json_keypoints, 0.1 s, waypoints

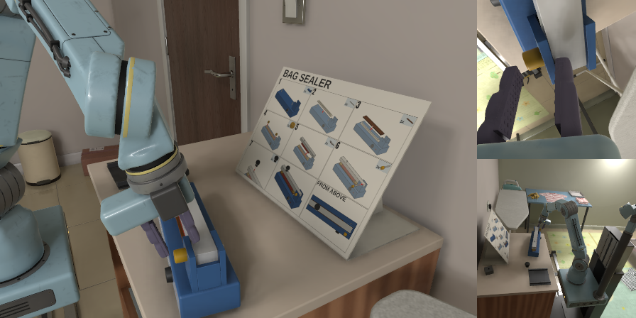R 333 -415 123, 29 -5 -96, 94 -17 29, 31. Base. Camera 210 -789 398, 43 81 -40, 88 -48 -2
{"arm": {"points": [298.6, -409.4, 237.9, 308.9, -410.5, 115.6, 357.0, -419.3, 130.4]}, "base": [0.0, 0.0, 0.000]}

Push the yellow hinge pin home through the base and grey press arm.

{"arm": {"points": [299.2, -408.2, 265.6, 301.9, -407.1, 141.0, 365.6, -418.8, 160.6]}, "base": [0.0, -0.5, 0.000]}
